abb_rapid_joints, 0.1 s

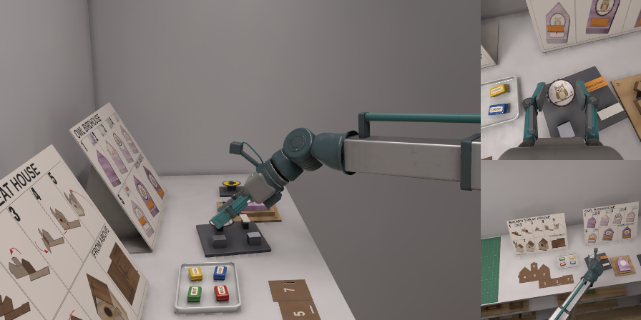R joints -45 85 210 191 34 -46 132, 688 780 70, 16 74 -65, 98 -21 0, 53. Torso joints 623. Camera -326 796 442, 97 -5 -24, -6 -100 0
MoveAbsJ [-45.5,85.1,209.5,191.5,34.1,-46.1,132.4], vmax, fine, tool0;
g_MoveTo 53.2;
Set_torso [622.9];

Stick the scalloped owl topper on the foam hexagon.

MoveAbsJ [-42.3,86.4,222.0,204.2,34.2,-47.8,132.2], vmax, fine, tool0;
g_MoveTo 51.8;
